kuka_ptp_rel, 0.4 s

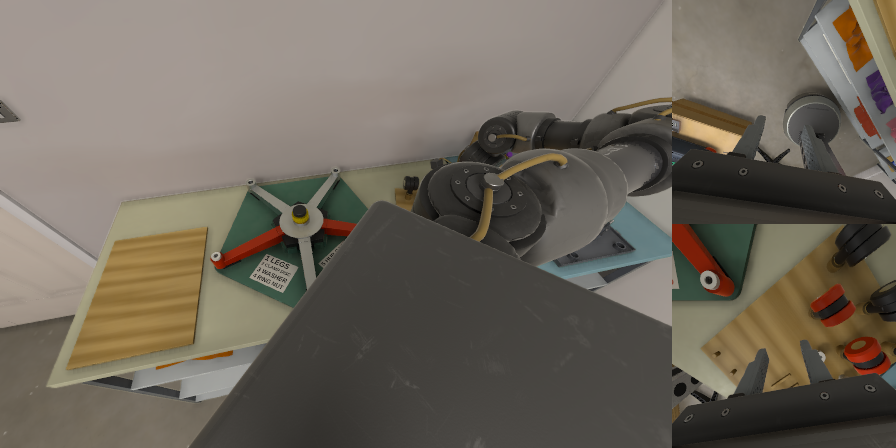R joints 90 127 -115 108 -57 -3 65, 108 -664 115, 17 2 -98, 6 -100 -1, 45. L joints 104 48 -115 131 -73 -3 -16, 399 310 204, 0 0 -100, -12 -99 0, 51. Torso joints 842. Base. Head -57 52. Camera 91 -63 711, 33 -52 -79, -84 -54 0

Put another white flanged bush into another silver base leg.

R: PTP_REL {A1 1.41, A2 3.29, A3 -2.30, A4 -18.91, A5 3.13, A6 8.34, A7 -4.25}
L: PTP_REL {A1 -0.05, A2 -0.02, A3 -0.01, A4 -0.03, A5 0.02, A6 -0.04, A7 -0.01}
